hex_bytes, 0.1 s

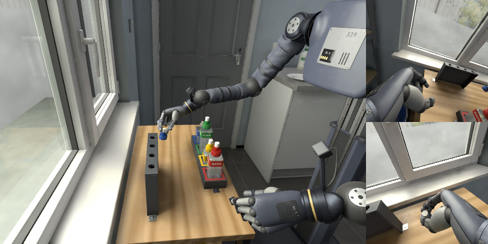R -68 439 814, -34 70 -63, -88 -1 47, 11, tips 15 32 124, 24 54 126, 6 61 125, -9 40 60, -21 40 54. L 152 378 374, -36 57 74, 90 0 44, 16, tips 15 -25 124, 15 -69 125, 6 -43 74, -10 -40 66, -22 -39 60. Camera 556, 2 44 90, 100 -3 0

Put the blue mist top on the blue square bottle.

7C57557137DD7FC818FEF800800800800800800800800800800800800800800800800800800800800800D75800800800800800800800800800800800800800800800
